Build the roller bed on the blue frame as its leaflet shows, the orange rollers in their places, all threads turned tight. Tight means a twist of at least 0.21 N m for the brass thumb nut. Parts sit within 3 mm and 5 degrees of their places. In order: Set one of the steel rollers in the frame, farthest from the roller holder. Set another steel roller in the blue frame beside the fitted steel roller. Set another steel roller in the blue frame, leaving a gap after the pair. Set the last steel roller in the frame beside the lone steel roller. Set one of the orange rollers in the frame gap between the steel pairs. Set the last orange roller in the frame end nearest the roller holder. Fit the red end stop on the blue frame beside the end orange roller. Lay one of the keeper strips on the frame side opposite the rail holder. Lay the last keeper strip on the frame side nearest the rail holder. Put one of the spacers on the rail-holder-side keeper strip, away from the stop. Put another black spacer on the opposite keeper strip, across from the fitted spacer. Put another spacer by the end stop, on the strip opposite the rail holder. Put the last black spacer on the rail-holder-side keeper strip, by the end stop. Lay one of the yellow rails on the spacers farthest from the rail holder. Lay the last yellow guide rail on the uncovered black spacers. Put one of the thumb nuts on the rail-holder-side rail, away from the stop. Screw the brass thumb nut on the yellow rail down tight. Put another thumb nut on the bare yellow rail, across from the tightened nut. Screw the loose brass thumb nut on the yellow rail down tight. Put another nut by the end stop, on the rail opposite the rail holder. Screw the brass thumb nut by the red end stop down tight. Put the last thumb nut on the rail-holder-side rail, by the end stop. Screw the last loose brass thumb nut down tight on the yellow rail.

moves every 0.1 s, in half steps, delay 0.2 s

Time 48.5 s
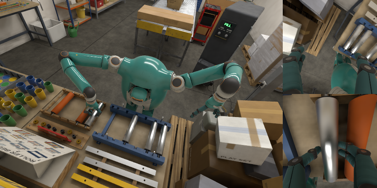C547 R437723391500600500405500531042t500469645i512528647m488528646e390641443 L609649352500600500401500486126t500575645i512426647m488426647e649608413

Rt500532487i500475492m500475492
R499498501
R499474501
R500444500
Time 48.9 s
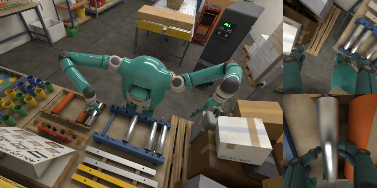C547 R437723391500600500405500531040t500471645i512528646m488528646e390641443 L609649352500600500401500486126t500575645i512426647m488426647e649608413

R501412499e506456520
R506394497
R521390490
R542404482
